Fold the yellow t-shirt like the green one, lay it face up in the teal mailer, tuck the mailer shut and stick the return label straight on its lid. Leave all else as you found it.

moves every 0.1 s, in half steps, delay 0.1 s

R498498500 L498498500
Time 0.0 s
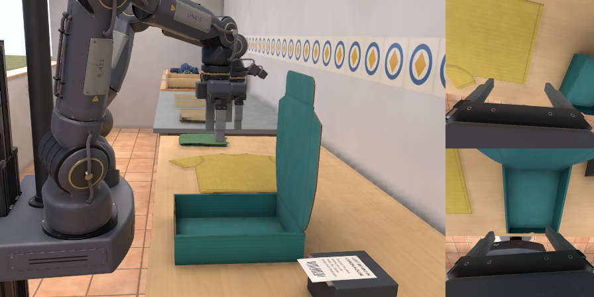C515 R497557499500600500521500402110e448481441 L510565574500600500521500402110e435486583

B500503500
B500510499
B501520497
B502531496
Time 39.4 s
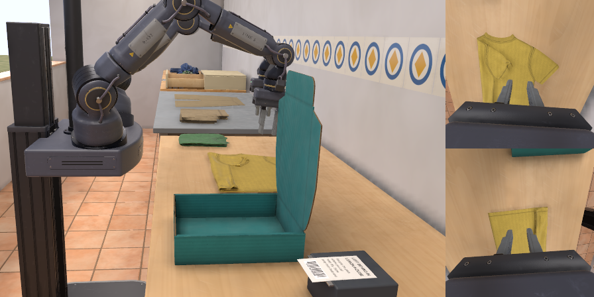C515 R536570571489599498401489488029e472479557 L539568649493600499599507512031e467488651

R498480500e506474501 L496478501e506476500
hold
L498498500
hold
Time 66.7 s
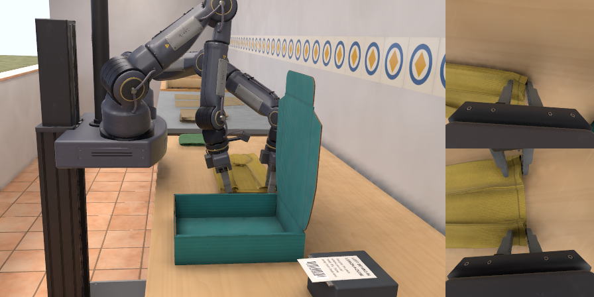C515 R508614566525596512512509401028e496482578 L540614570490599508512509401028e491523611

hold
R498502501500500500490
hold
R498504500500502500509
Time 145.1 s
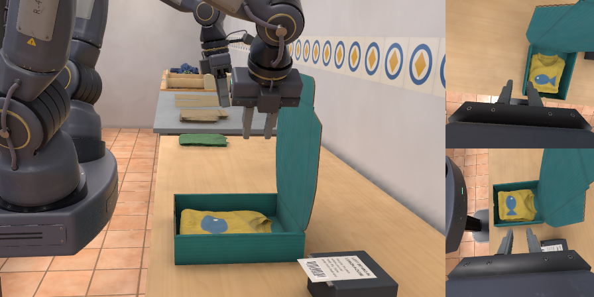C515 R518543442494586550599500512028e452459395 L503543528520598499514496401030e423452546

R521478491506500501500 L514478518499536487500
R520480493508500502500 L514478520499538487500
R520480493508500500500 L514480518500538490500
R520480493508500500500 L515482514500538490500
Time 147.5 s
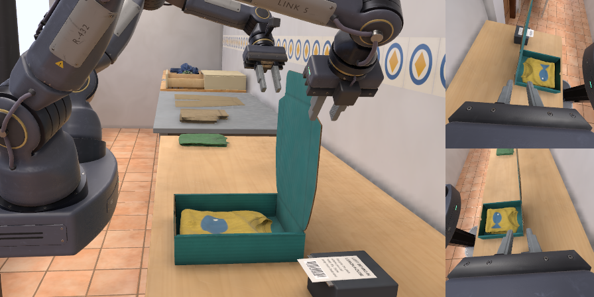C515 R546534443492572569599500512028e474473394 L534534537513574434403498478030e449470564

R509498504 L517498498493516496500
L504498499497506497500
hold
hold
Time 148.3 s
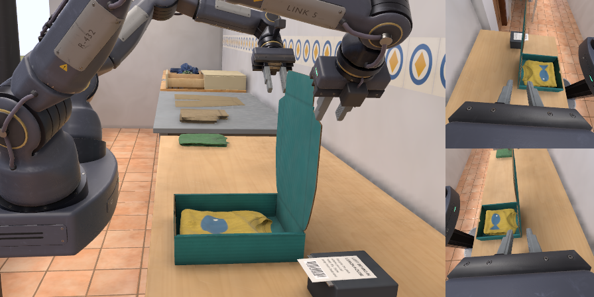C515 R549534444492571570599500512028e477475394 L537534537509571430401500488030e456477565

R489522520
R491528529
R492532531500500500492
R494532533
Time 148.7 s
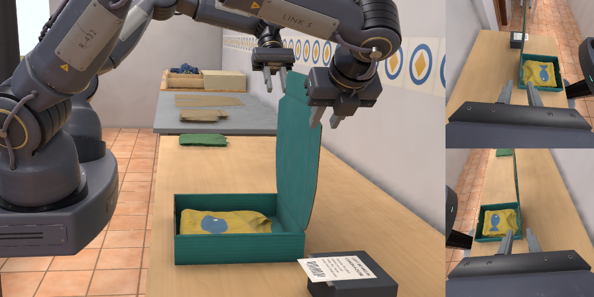C515 R547540449491571570599500512028e478476395 L537534537509571430401500488030e456477565

R495528530500500500484
R494522525
R496516516500500498481
R496510509
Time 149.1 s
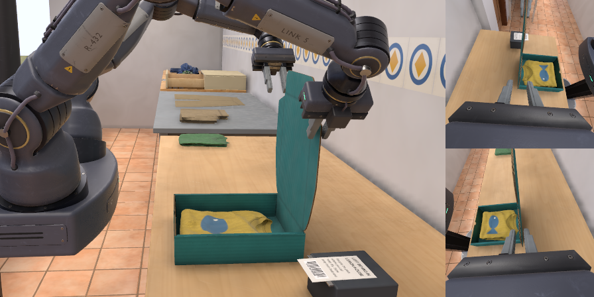C515 R547545454491571570599500512010e479477396 L537534537509571430401500488030e456477565

R497504503
hold
hold
hold
R496498499500506500500
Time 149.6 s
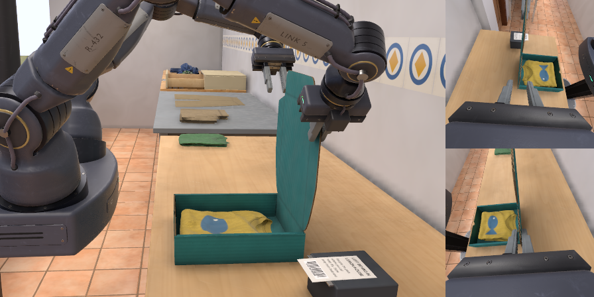C515 R546546455492571570599500512008e479477396 L537534537509571430401500488030e456477565

R494498500500512500500
R490498500500520500500
R490498498500526500500
R490498498500530500500e467470502
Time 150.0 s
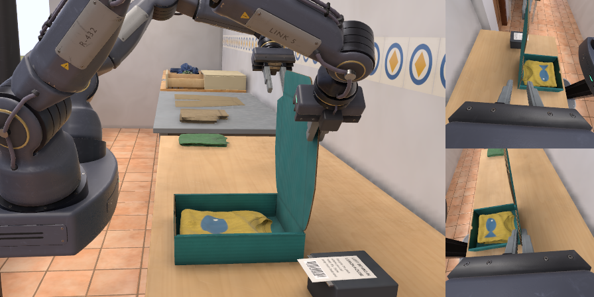C515 R545546455501571571600500498008e475473395 L537534537509571430401500488030e456477565

R490498500500532500500
R489498503500534500497
R489498503500536500500
R489498503500538500500
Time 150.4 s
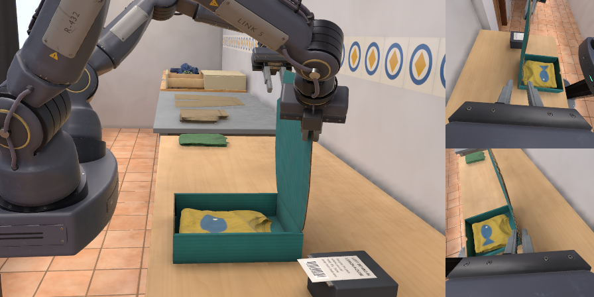C515 R544546455519571568596500473008e466466396 L537534537509571430401500488030e456477565

R489498503500538500500
R491498504500538500505
R491498504500538500500
R489498503500538500500
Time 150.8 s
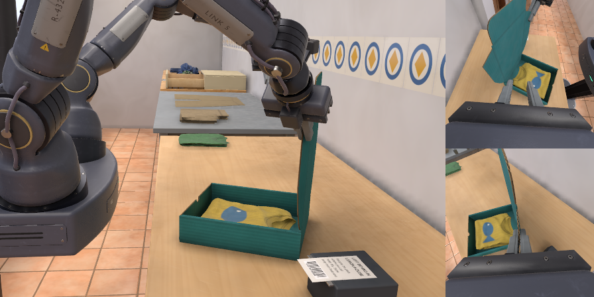C515 R542546456534571562587501451003e461462397 L537534537509571430401500488030e456477565

R489498503498538500500
R490500506498538500500
R492500508500538500500
R492500506500538500500
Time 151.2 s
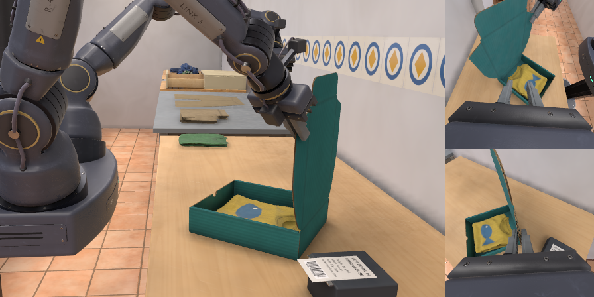C515 R540546458552571548568500426007e453457402 L537534537509571430401500488030e456477565

R492500508500538500500
R494500509500536500500
R494500509500536500496
R494502509500536500497
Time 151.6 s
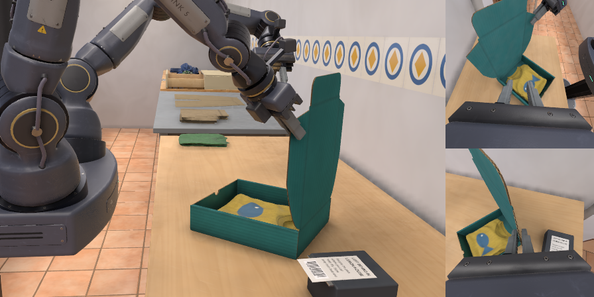C515 R539546459561571534549500413008e450453412 L537534537509571430401500488030e456477565

R496502509500538500500
R498502510500538500509
R498502508498540500500
R496502507498540501500
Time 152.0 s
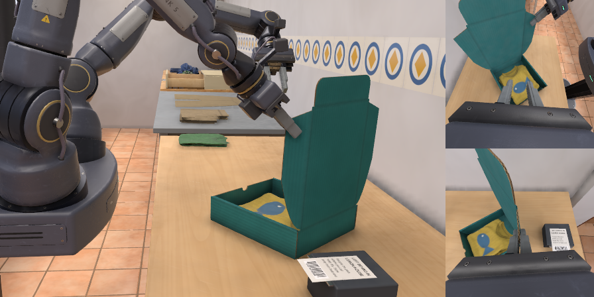C515 R538546461569571517524501403007e443451434 L537534537509571430401500488030e456477565

R498498508498538500500
R498496508500538500500
R498498508500538500500
R500498508500538500500
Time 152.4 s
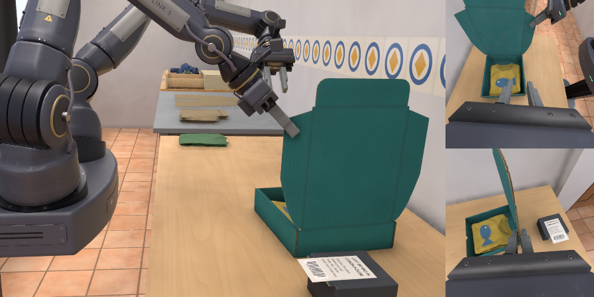C515 R538546463570571497495500400007e432459465 L537534537509571430401500488030e456477565

R500500508500538500500
R500500506500534498497
R501500504500526498500
R500498502500520500500
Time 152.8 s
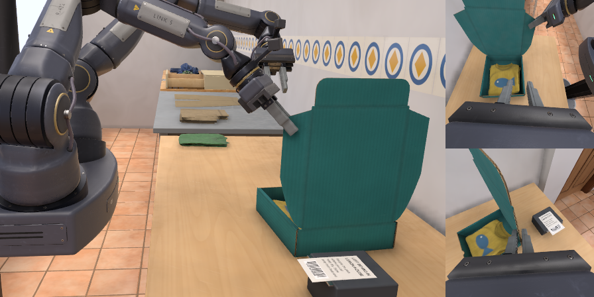C515 R538546465568571479470500405008e425478488 L537534537509571430401500488030e456477565

R500500500500516500509
R500500500500512500500
hold
hold
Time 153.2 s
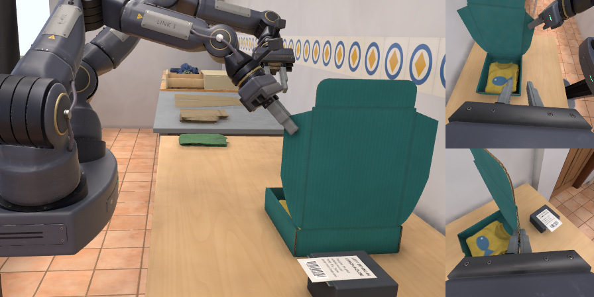C515 R539546466566570473461501408003e425486495 L537534537509571430401500488030e456477565

R497500495
hold
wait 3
R500498494
hold
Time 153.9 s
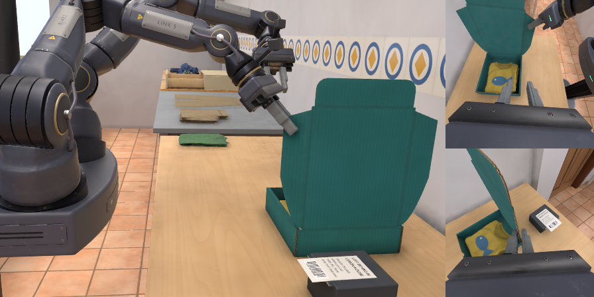C515 R539546466565571472460500408008e425487495 L537534537509571430401500488030e456477565

R500498494500500500500
hold
hold
R497498495500492500500
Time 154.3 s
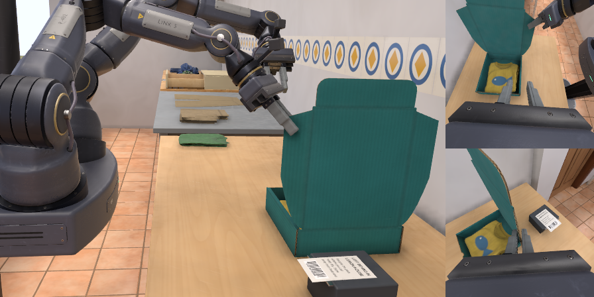C515 R539546465565571472461500408008e425486495 L537534537509571430401500488030e456477565

R496498493500484500500
R496498493500478500500
R496500491500474500500
R497500489500468500500
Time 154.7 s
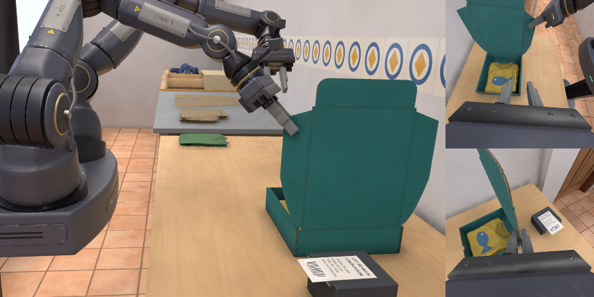C515 R539546464568571482475500403007e426475486 L537534537509571430401500488030e456477565

R495500486500464500500
R497500487500464500500
R497500487500466500500
R499500489500466500500
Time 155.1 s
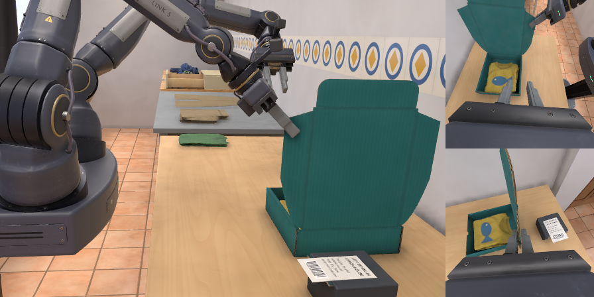C515 R538547462571571501501500400007e434458462 L537534537509571430401500488030e456477565

R499498489500464500500
R499498487500464500500
R499498487502466500500
R500498490502466500500
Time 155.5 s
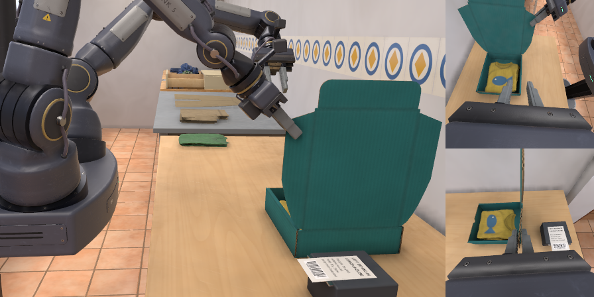C515 R539547460568571519527500404008e443451435 L537534537509571430401500488030e456477565

R500498490500464500500
R500498490500464500500
R500498490500464500500
R502498490500464500500e526522420
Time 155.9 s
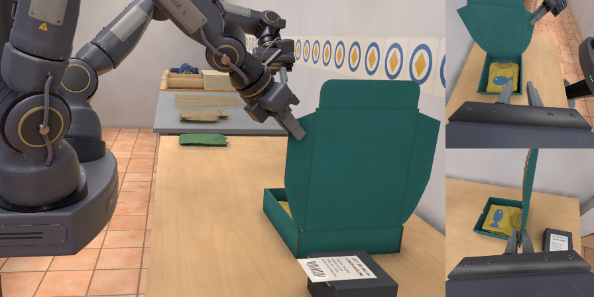C515 R539547459562571534548500412008e448452417 L537534537509571430401500488030e456477565

R502496492500464500500
R503496495502464500500
R504498493502464500500
R504498493500462500500
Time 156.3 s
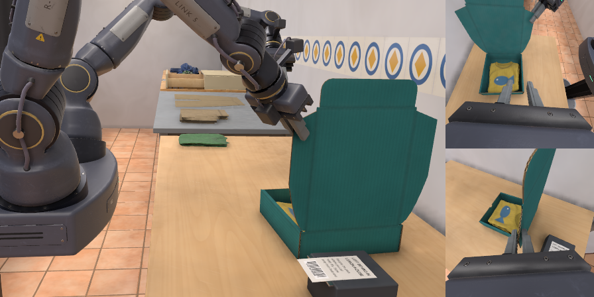C515 R541546457550571550571500430009e454458400 L537534537509571430401500488030e456477565

R503498495500462500500
R505498495500464500500
R505500495500466500500
R505498495500464500500
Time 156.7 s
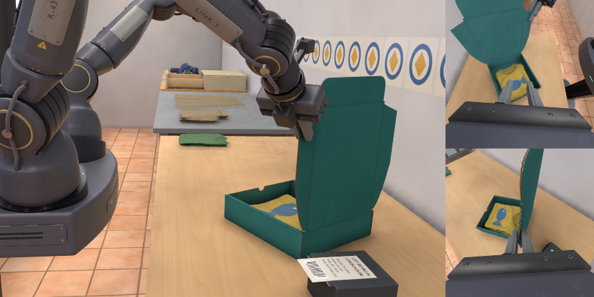C515 R542546456535571561587500451008e459462396 L537534537509571430401500488030e456477565

R505498495502464500500
R507498496502464500500
R507498496500464498500
R506498500500464498500
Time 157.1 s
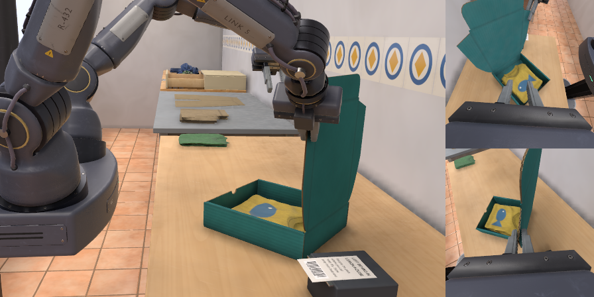C515 R544546455517571569597500475008e467467394 L537534537509571430401500488030e456477565

R506498500500464500500
R507500498500466500500
R506500500500466500500
R506498500500464500500
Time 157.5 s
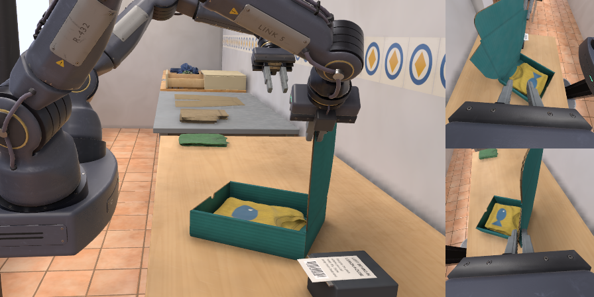C515 R546546454499571571600500501008e476474395 L537534537509571430401500488030e456477565

R506498501500464500500
R507498504500464500500
R507498504500464500500
R504498501500470500500
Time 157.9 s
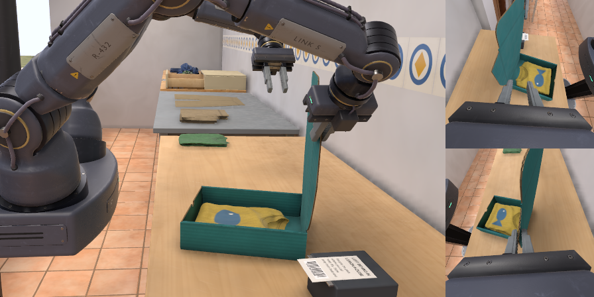C515 R548546455483571569597500524008e483480397 L537534537509571430401500488030e456477565

R501498502500478500500
R501498502500482500500
R500498500500486500500
R498498500500492500500
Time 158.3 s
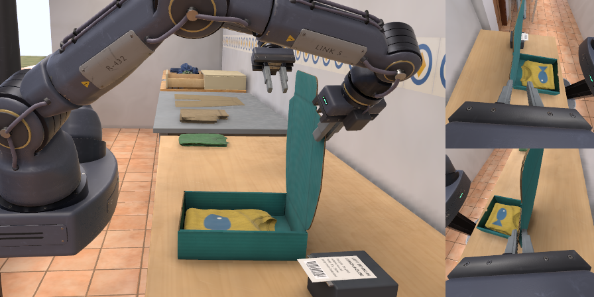C515 R549546455471571564591500541008e490488401 L537534537509571430401500488030e456477565

hold
hold
R498498500
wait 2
R498498500500494500500
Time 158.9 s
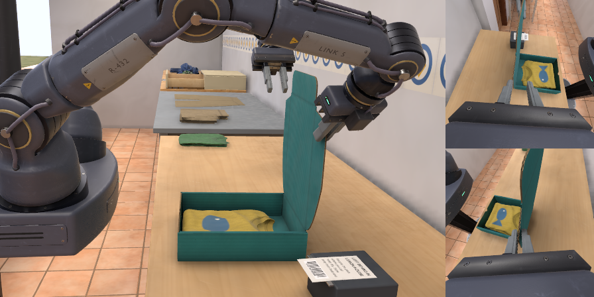C515 R549546455471571564591500541008e490488402 L537534537509571430401500488030e456477565

R500498500500492500500
R500498502500492500500
R498498500500494500500
hold
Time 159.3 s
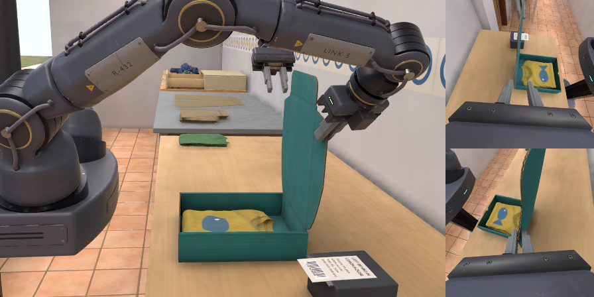C515 R549546456468571563589500546008e492490403 L537534537509571430401500488030e456477565

hold
R494498499500510500500
R490498498500522500500
R489498495500530500500
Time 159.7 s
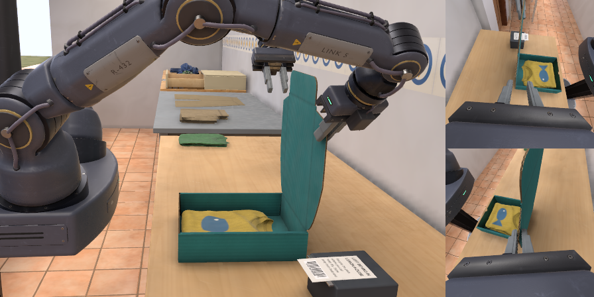C515 R549546455473571565592500539008e489487401 L537534537509571430401500488030e456477565

R489498495500534500500
R489498495500536500500
R490498498500534500500
R490500498500526500500
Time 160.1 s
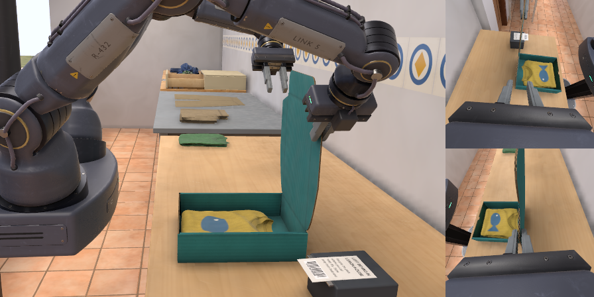C515 R547546455490571570599500514007e480478396 L537534537509571430401500488030e456477565

R492500498500518500500
hold
hold
hold
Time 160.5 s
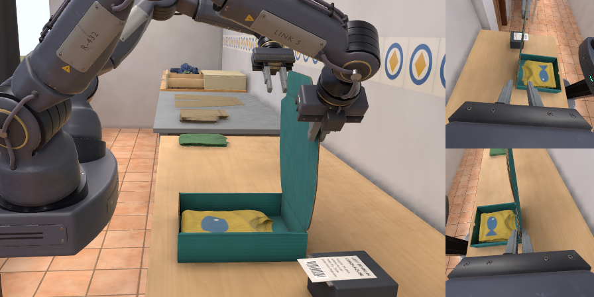C515 R546546454495571570600500506007e478476395 L537534537509571430401500488030e456477565

hold
hold
R497498503
hold
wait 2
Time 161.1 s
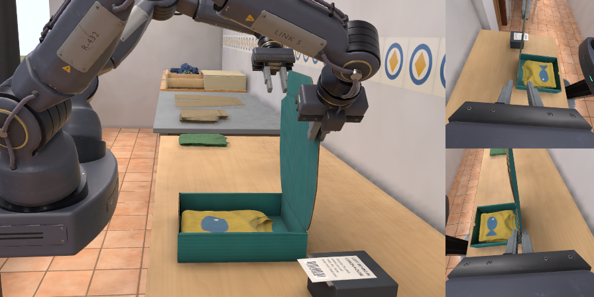C515 R546546455495571570600500507007e478476395 L537534537509571430401500488030e456477565

L500506498500504500500
R496498501 L503514495500506500500
L504522483500506500500
R496498501 L501528471500502500490
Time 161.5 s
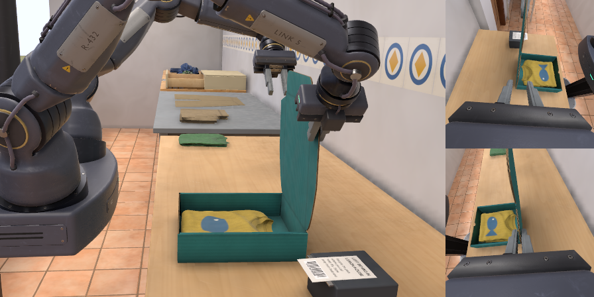C515 R546546455495571570600500507007e478476395 L538536536507571430400500490030e457478565

R496498501500502500500 L501532465
L501532465500500500482
R496498501 L500528469
L500524475500500500497
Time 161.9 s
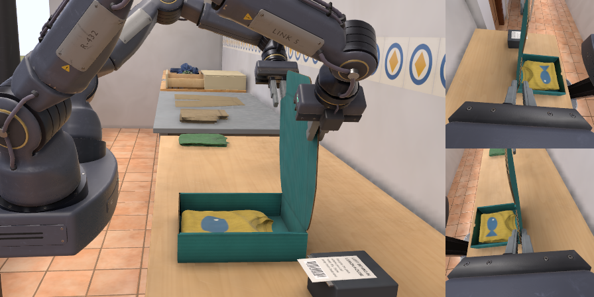C515 R546546455496571570600500506007e477475395 L539543529506571429400500491012e460479564

R496498501 L500516484
L498508491
hold
R495500503
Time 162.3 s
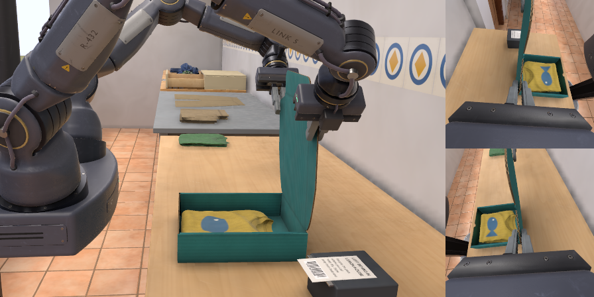C515 R545546455496571570600500506007e477475395 L539546526506571429400500491007e461480564

hold
R498498501
hold
hold
R496500499500508500500 L494500499500490500500
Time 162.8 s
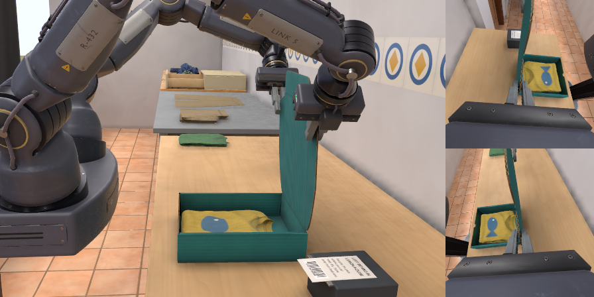C515 R545546456496571570600500506007e477475395 L539546526506571429400500491007e461480564

R494500499500514500500 L492500498500480500500
R490498498500518498500 L490498500500476498500e473472493
R492496500500522498500 L492498500500476498500e473472491
R492498500500526500500 L492498498500474500500e472474495
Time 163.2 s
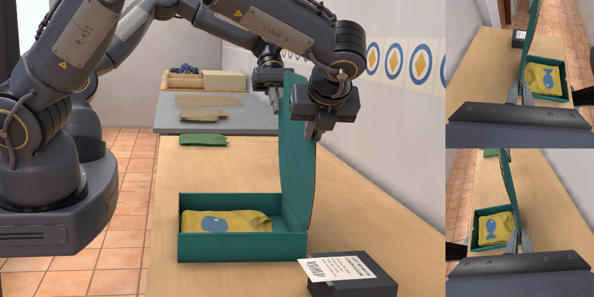C515 R544546456504571571600500495007e472472394 L538546526516571431403500478007e455474563

R491498502500528500497 L490498498500472500500e472476497
R489498501500530500500 L489498495500472500497e468474496
R489498501500532500500 L489498495500468500500
R491498504500532500509 L491498494500468500500
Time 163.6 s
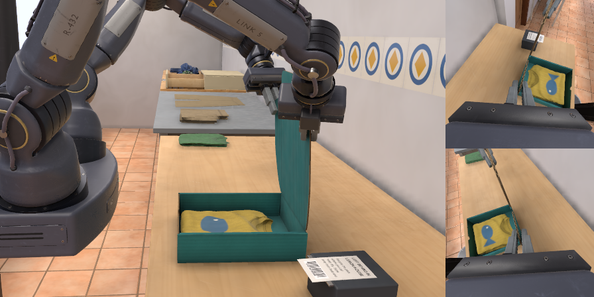C515 R543546456518571568597500474005e465466394 L536546526530571436409500458008e448469562

R489498503502534500500 L491498496500466500508
R491498504502526500500 L493498494500474500500
L497498497500486500500
hold
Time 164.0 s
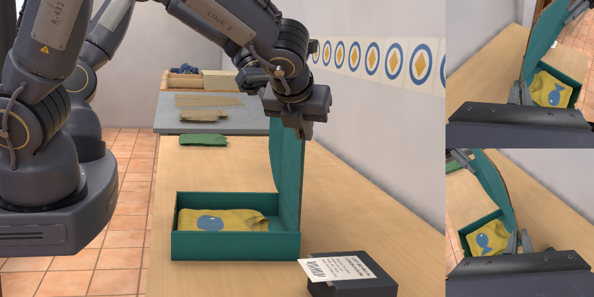C515 R541546456531571563590500456008e461463395 L535546525542571443419500441006e443465561

hold
R498498500 L498498500
hold
hold
R498498500500502500500 L496498499500498500500
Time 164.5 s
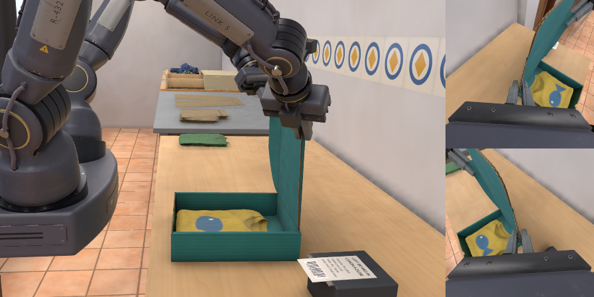C515 R541546456531571563590500456008e460463395 L535546525542571443420500440007e443465561

R496500501500512500500 L495500497500490500500
R493500504500522500500 L493500494500480500500
R490500506500528500500 L492500492500472500500
R490498508500532500500 L492498490500468500500
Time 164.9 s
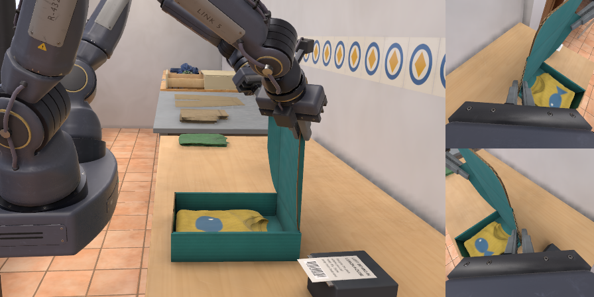C515 R541546457539571559583500445008e457461396 L534546525549571449428500430008e439462559

R490498508500534500500 L493498488500468500500
R491500510500534500500 L493498488500468500500
R491500512500534500500 L493500488500466500500
R491500512500532500500 L495500488500468500500
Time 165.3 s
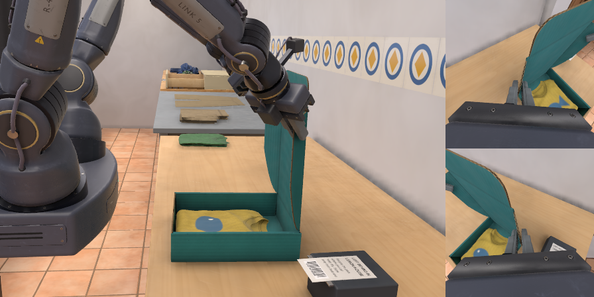C515 R539546458551571548569500428008e454458400 L533546523559571461444500417008e436459556

R491500512502532500500 L495500486500468500500
R491500512502532500500 L495500486498466500500
R493502513500532500500 L495500486498466500500
R493500513500534500500 L495500488500468500500
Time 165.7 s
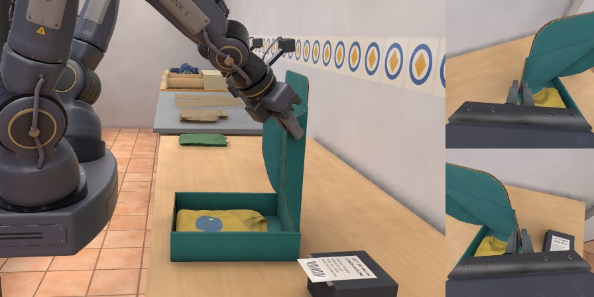C515 R538546459561571536550500414007e450454410 L533546522567571476466500406008e434456548

R493500513500534500500 L497500487500468500500
R495500511500534500500 L497500487500466500500
R495498511500534500500 L497500487500466500500
R495498511500534498500 L499500489500466500500
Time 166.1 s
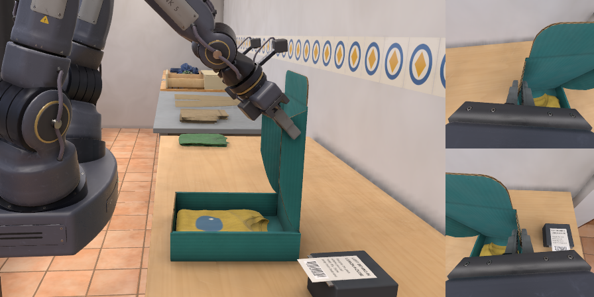C515 R537547461568571517524500403007e441451438 L532546519570571495493500400007e433452524

R498498510499532498500 L500498490500468500500
R498498510498528500500 L500498490500472500500
R498498510500522500500 L500498492500476498500
R498496508500516500500 L500496494500482498500
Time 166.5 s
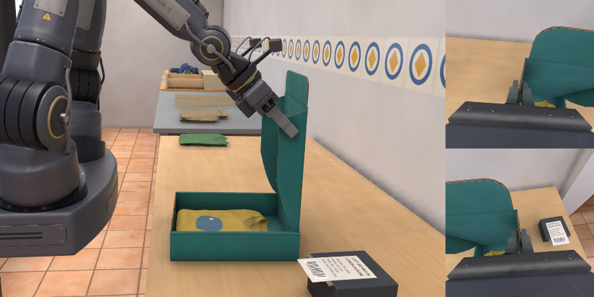C515 R537546463570571503505500400007e434456459 L532546518570571509513500401007e432454502

R497496503500510500500
hold
R497498503
hold
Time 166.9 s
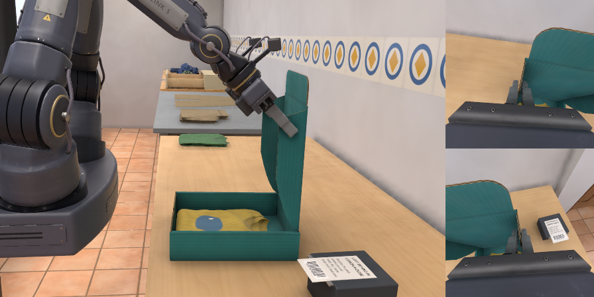C515 R537546463570571500500500400007e432458464 L532546518570571512517500402007e432456497

R497498503500500500507 L499498496500500500507
R497498505500496500500 L499498496500504500500
R496498507500492498514 L500498494500506500514
R494498507500492498500 L500498494500508500500
R495498505500492500507 L501498494500508500508
